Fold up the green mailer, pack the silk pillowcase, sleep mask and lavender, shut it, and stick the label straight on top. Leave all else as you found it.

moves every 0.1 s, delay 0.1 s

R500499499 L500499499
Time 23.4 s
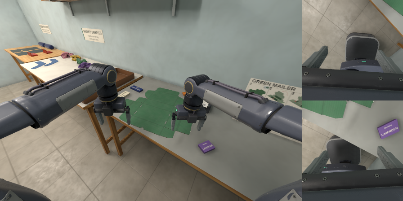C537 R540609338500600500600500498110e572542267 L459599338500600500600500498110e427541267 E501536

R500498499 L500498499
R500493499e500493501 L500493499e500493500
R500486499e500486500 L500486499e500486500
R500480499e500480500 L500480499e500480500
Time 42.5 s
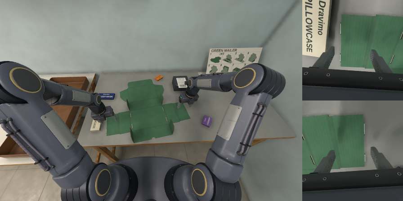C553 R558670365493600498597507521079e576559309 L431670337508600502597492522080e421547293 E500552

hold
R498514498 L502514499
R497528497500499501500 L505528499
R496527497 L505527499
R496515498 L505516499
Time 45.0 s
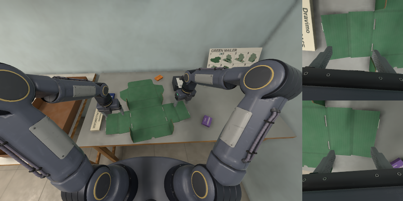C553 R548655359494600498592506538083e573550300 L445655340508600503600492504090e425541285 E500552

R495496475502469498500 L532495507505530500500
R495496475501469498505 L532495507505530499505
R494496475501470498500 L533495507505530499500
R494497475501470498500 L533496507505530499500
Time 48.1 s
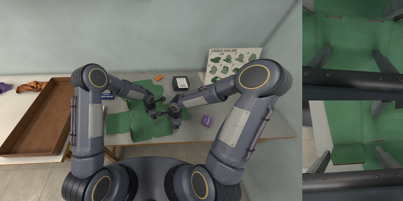C553 R532672333500600499478501598101e570552304 L507680354523597505521500402099e449566321 E500552

R496482518501500501494
R494480523
R494483526501500500489
R493486529
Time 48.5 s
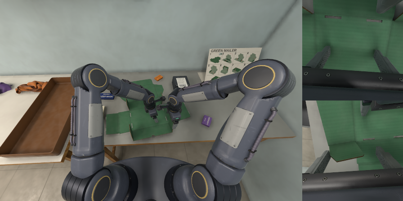C553 R531666339500600498478502598103e572552304 L507680355523597505521500402098e448566322 E500552

R493490530502500501494
R493496531503500501500
R494501531503500501494
R494505530
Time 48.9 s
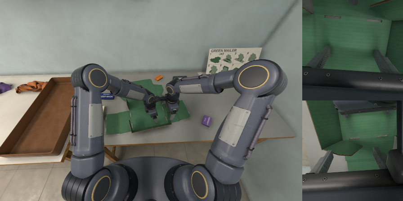C553 R528661349500600498478502598089e570554307 L507680354523597505521500402098e448566322 E500552

R495507526 L499509498500500500481
R496505516502500500500 L494493497
R498502507 L488474495500500501464
L486460493500500504500
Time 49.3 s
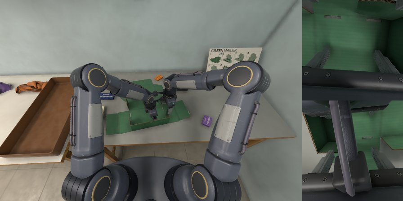C553 R526663359500600498478502598084e568559311 L505679353523597504521499402099e447565320 E500552

L487459490499500508460
R500501499 L489465489497500513465
L492472486497500515472
L499478476497500512500
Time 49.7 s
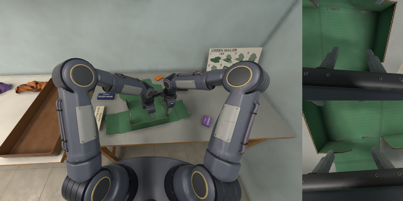C553 R526663359500600499478501598084e568559312 L500664350512599503521500402055e446555311 E500552

L505486466498500507495
L510498461
L512509462500500501494
L508519476
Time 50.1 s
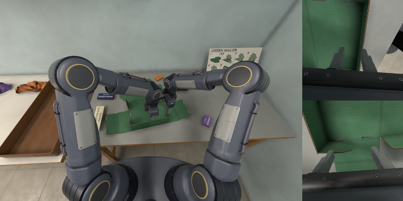C553 R526663359500600499478501598084e568559312 L502658338500600500521500402036e451549305 E500552

L503525491500500500482
L500521499
L499513499499500500482
L499507498
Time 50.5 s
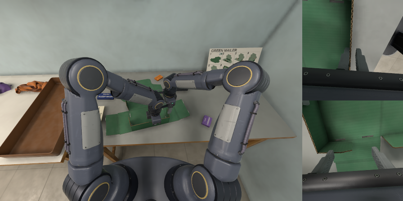C553 R526663359500600499478501598084e568559312 L504666332500600501522501402013e456551306 E500552

hold
hold
R499500501501500500509
R497489508
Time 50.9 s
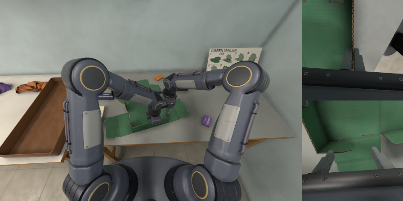C553 R526663360500600499478501598084e568559312 L504667332500600500523500403004e456551307 E500552

R495479518501500500516
R493481530 L499504499
R491490539
R490499542
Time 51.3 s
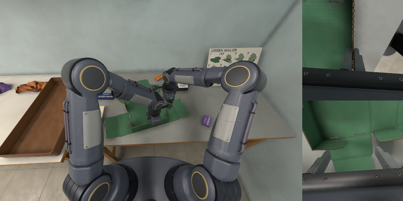C553 R524657367500600499479501598100e566560313 L504667332500600500523500403004e456551307 E500552

R490505541
R493515532
R495522522
R498516510
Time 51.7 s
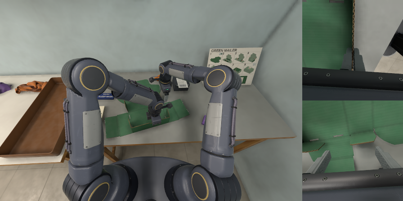C553 R521659383500600499479501598100e559571323 L504667332500600500523500403004e456551307 E500552

R499506503
hold
hold
hold
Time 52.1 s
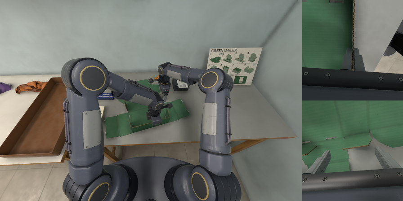C553 R520663386500600499478501598100e558574325 L504667332500600500523500403004e456551307 E500552

hold
R499499498
hold
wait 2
R493499503501496500500
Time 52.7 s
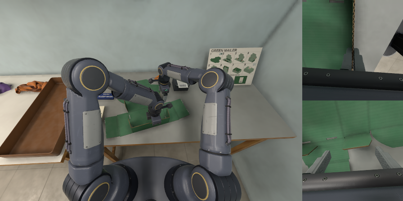C553 R520663386500600499478501598100e558574325 L504667332500600500523500403004e456551307 E500552

R487502506501492500500 L499505499500501500500
R490514502500493500500 L499508499500497500500
R498526497e501514507 L499510499500494500500
R503524493e505509504 L499511499499496500500
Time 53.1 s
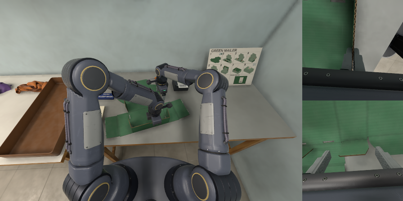C553 R516667387500600500470500596100e556577327 L504667332500600501528501404003e457551307 E500552

R503513491e505502500
R503500490e505494496
R504492489e506490494
R505487484e508485491
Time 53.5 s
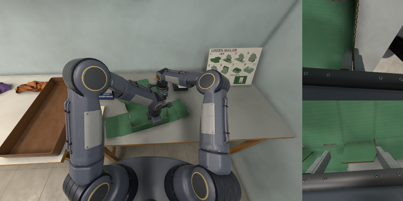C553 R517671384499600501471499596102e558578327 L504668332500600501530501404003e457551307 E500552

R506484480499500499493e510482488
R507483475 L499508499
R508485474498500499484
R508489473
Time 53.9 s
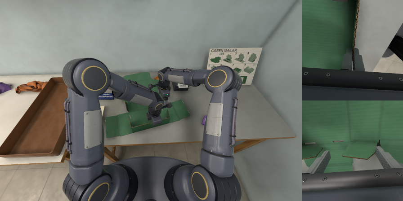C553 R519664378499600503471497596101e561570322 L504668332501600500528500404003e457551307 E500552

R509493471497500499482
R509498471
R509503471497500499484
R508506473
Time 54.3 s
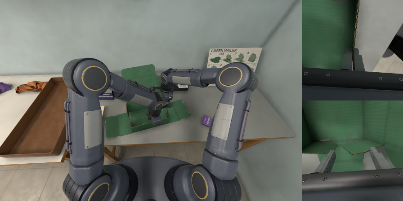C553 R522661368500600502471498596071e566563316 L504668332500600500529500404002e457551307 E500552

R507507478
R505505485
R503503491
R501501496499500500500
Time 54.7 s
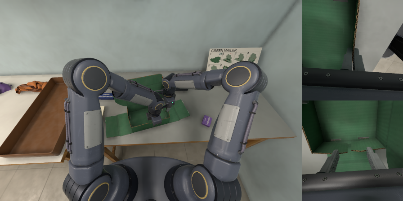C553 R525663361500600501471499596062e568560313 L504668332500600500529500404002e457551307 E500552

hold
R500502497499500500503
hold
hold
hold
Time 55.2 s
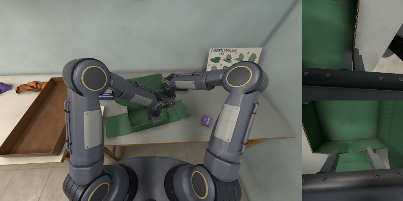C553 R525663361500600501471499596062e568559312 L504668332500600500529500404002e457551307 E500552

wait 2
L499506500500499501512
L499503500500499501527
L499500500
L498494499
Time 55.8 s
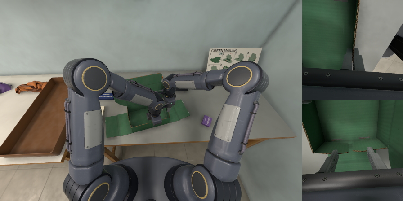C553 R525663360500600501471499596065e568559312 L504668332500600500529500404004e457551307 E500552

L496476496
L490462493500498500496
L474468492500489500500
L457486492500481500491
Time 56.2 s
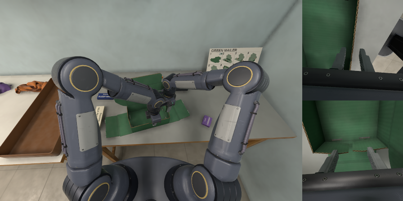C553 R525663360500600501471499596065e568559312 L502659330500600500530500405029e452547302 E500552

L449496492500476500500
L449497491500476500488
L449497491500476500500
L448497491500475500496
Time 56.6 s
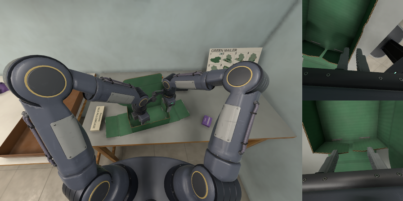C553 R525663360500600501471499596065e568559312 L483655327500600500558500419015e440541292 E500552

L448496491500475500500
L450497492500476501500
L453501497500475501500
L454504501500474500496
